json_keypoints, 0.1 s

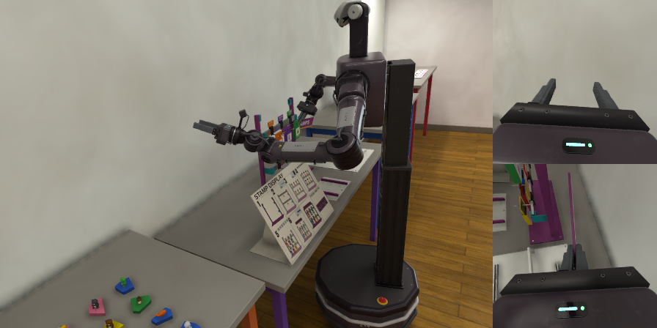R 384 -428 230, 46 55 -70, 87 -43 23, 4. L 604 415 483, 92 14 37, 22 -96 -17, 74. Base. Camera 51 1469 800, 32 -86 -39, -95 -30 -11
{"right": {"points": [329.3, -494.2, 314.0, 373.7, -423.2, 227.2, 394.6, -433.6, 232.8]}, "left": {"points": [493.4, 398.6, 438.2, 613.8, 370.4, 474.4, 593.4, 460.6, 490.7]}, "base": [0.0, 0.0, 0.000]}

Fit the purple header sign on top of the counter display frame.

{"right": {"points": [347.8, -468.8, 353.8, 397.0, -399.8, 268.2, 414.3, -408.0, 273.9]}, "left": {"points": [493.5, 398.6, 438.3, 613.9, 370.4, 474.4, 593.5, 460.5, 490.8]}, "base": [0.0, 0.1, 0.000]}
